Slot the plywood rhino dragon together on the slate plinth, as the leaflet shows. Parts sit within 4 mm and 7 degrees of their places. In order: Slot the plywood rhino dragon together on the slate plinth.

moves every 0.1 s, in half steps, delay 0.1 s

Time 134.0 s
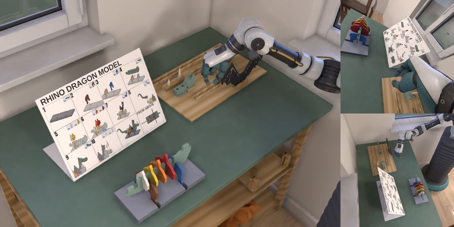C544 R545737536493600497402493483004t515533624i516561625m507544574r490541566l478539559e643719525

hold
hold
Ri500500501
Rt500494501i500508502m499499506
Rt500480503i500521503m498506526
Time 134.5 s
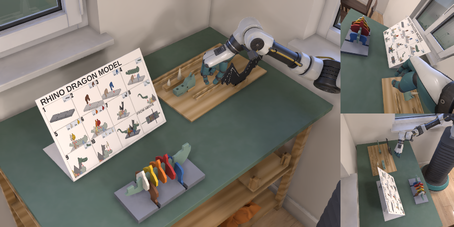C544 R545737536494600497402493483006t515532625i515563626m506544575r490541566l478539559e643719525

Rt500465501i503533501m498530545
Rt500463497i506534497m498553541
Rt500475496i506523496m499551522
Ri505511497m503533505
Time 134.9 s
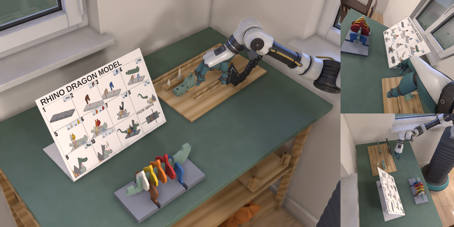C544 R544737536494600497402493483081t515496625i520599626m504584624r490541566l478539559e643719525

Rm503515500
hold
Rt500502501i501497501m501497500
R504496502500502500500t500511501i501489500m500488499
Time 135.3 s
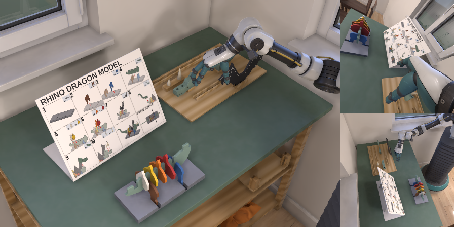C544 R544737536494600497402493483096t515488623i523604625m507606626r490541566l478539559e643719525

R507498505500504500500t500512501m500489500
R512496511502508499500t501512501i500492499m500488500
R517494520502512499500i500490499m500488500
R524490529502518499500i500488500m500488500
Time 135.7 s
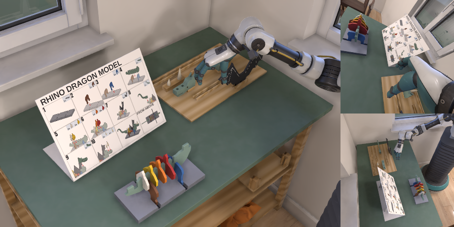C544 R546737539494600498401494488070t515504626i524589625m506589625r490541566l478539559e645718526

R529488538502524499500t500502498i500487500m500488500
R534488544503526497500t499507499i500488500m500488500
R537488548503528497500t499509499i500488500m500488500
R536490550503530497500t500511500i500488500m500488500
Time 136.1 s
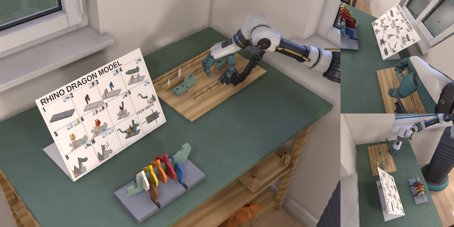C544 R553735548495600500400495506048t515510624i524572625m506573625r490541566l478539559e654713533

R536492550503530497500t500512500i500495500m500495500
R536492550503530497500t500511500i500495500m500494500
R536494550502530496500t500511500
R536498550502530496500t500501500i500499500m500498500
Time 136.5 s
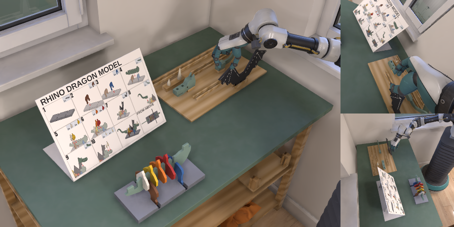C544 R559734558497600502403497525028t515522624i524565625m506565626r490541566l478539559e661707538

R536502550503530497500t500505499i499496499m500496499r500500499l500500499
R536506550503530497500t500505500i500499500m500499500r500499501l501500500
R536510550503530497500t500505500
R536518550503530497500t500500501m500501500r500500501
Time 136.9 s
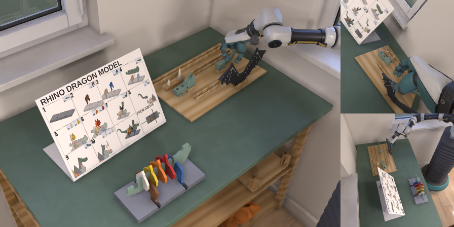C544 R567736571501600504412498548019t515529624i524563625m506562625r490540566l479539559e669693545

R536524550502530496500t500501500m500501500
R535536549502528496500
R534548547503528497500
R530560540503524497500t500501500
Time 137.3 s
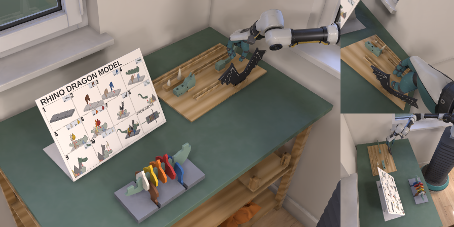C544 R574743580503600505422500563019t515529624i524563625m506563625r490540566l479539559e671691545

R524564529503518497500
R514560517502512499500
R509554511502508499500
R505542503
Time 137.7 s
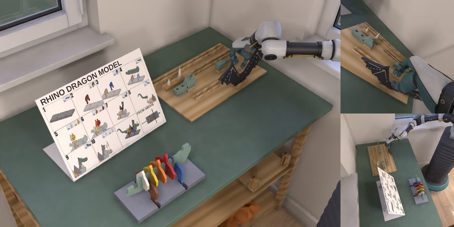C544 R578757587505600505431500572018t515530624i524563625m506563625r490540566l479539559e669708539

R504528499
R503520497
R502518499
R500510497
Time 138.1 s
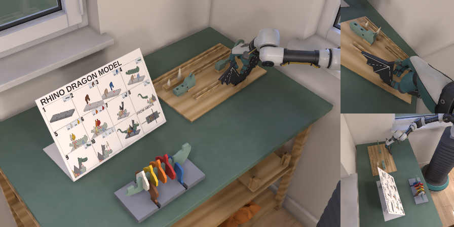C544 R578763587506600506431500573018t515530624i524563625m506563625r490540566l479539559e668713536

hold
hold
R502496499
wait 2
R500502497502502499500
R502508499
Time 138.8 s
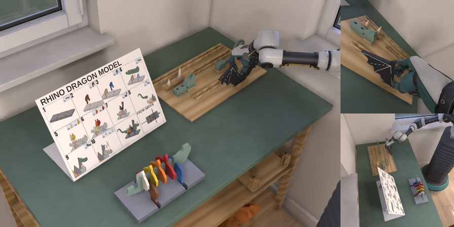C544 R578764587506600506431500573018t515530624i524563625m506563625r490540566l479539559e668714535

R502516499
R499522498
R500524497
R500518497
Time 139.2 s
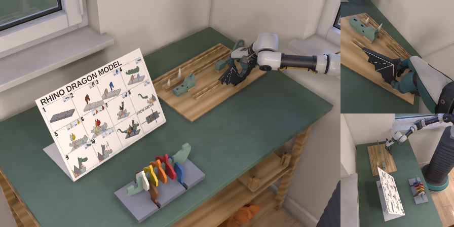C544 R578768587506600506432500573018t515530624i524563625m506563625r490540566l479539559e667717533

R502510499
R502504499
hold
hold
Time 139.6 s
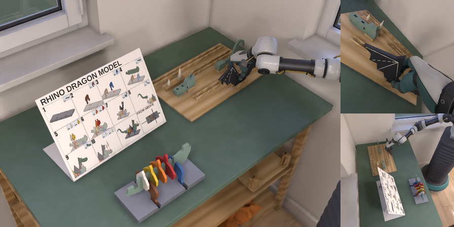C544 R578771588506600506432500573018t515530624i524563625m506563625r490540566l479539559e666719532

R500498497t500505500i500495500m500495500
hold
Rt500505500i500495500m500495500
Rt500505500i500495500m500495500
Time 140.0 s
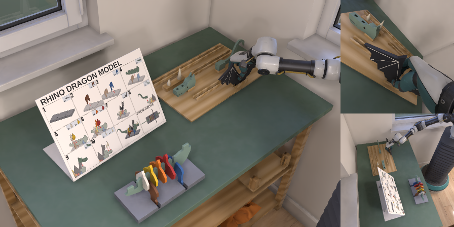C544 R578772588506600506432500573009t515535625i524558625m506558625r490540566l479539559e666719532

Rt500505500i500495500m500495500
Rt499500500m500494500
Rt500506498i499498499m500498499r500500499
Rt501513495i499496498m499497497r500500497l500500498
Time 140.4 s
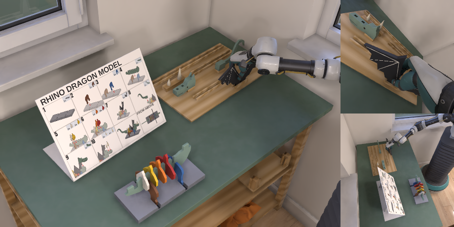C544 R578771587506600506432500573005t515535625i524555626m507555626r490540566l479539559e666719532

Rt502518493i498495497m499495496
Rt502515494i498493497r500500497l501500497
Rt501513495r500500497
Rr500500497l501500498
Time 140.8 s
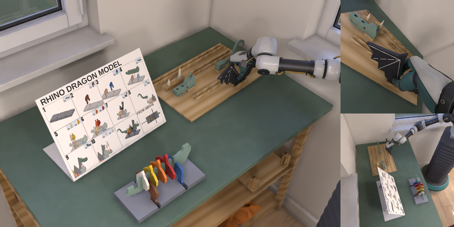C544 R578772588506600506432500573003t515538624i523556625m506556625r490540562l479539556e666719532

Rr500500497l500500498
hold
R502490499r500500497l500500498
R502482499
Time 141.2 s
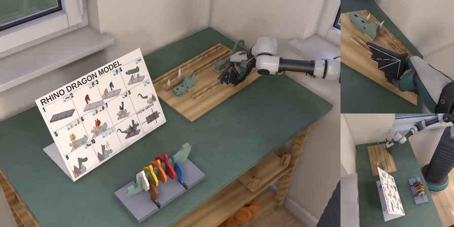C544 R578771588506600506432500573003t515537624i523556625m506556625r490540559l479539554e666719532

R502472496r500501498l500501498
R502462496
R497452490500498500500
R489442478500494500500t502513496m500493497r499501499l500501499
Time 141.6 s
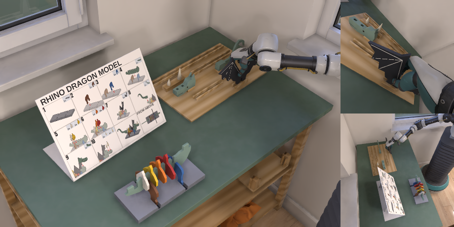C544 R578766587506600506432500573003t515537624i523556625m506556625r490541557l479540552e667716534

R479438455500486500500
R467438431500478500500
R458442415500472500500m499493496r500501499l500501499
R455446408500468500500
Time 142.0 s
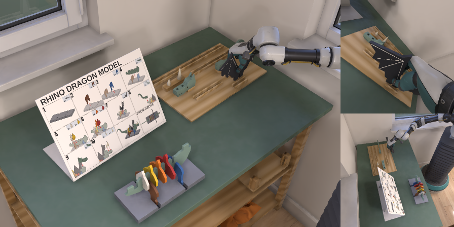C544 R573754577505600507424499565003t515537624i523555625m507556625r490542557l478541551e668711537

R454452406499466498500
R452456404499468498500
R451458403500468500500
R451460403500466500500
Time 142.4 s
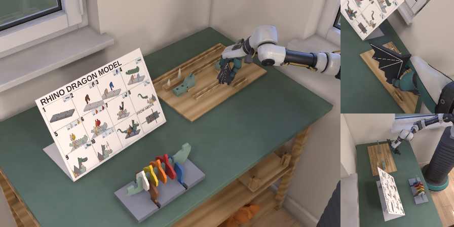C544 R562744555504600508409500542003t515537624i523555625m506556625r490542556l478542551e659719531

R451462403500466500500
R451464400500466500500
R451468400500466500500
R451470400500466500500
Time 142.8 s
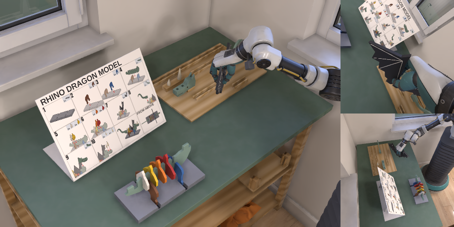C544 R553738537502600509402500522003t515537624i523555625m506556625r490542556l478542551e648726521

R451472400500468500500
R451472400500466500500
R451474400500466500500
R450476399500466500500
